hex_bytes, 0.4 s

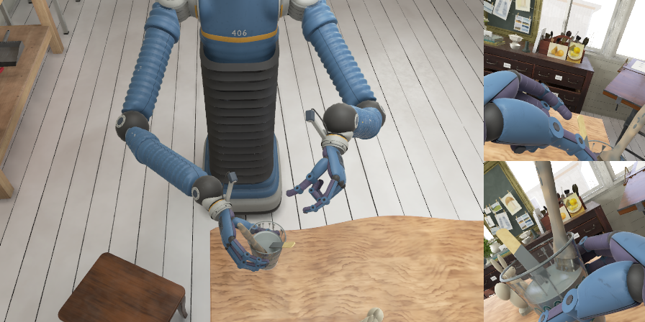R 58 996 556, 91 21 -35, -33 -13 -94, 82, tips 14 -7 144, 22 92 142, 5 89 142, -11 86 138. L 128 853 600, -72 49 -49, -48 17 86, 31, tips 16 -9 144, 15 -74 142, 6 -35 79, -9 -32 70. Camera 2014, -1 76 65, 100 1 0

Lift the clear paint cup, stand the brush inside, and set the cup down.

6F57FF67E8008008006C38008008008008008008008008008008008007FF8007FF800800800BD6800800800800800800800800800800800800
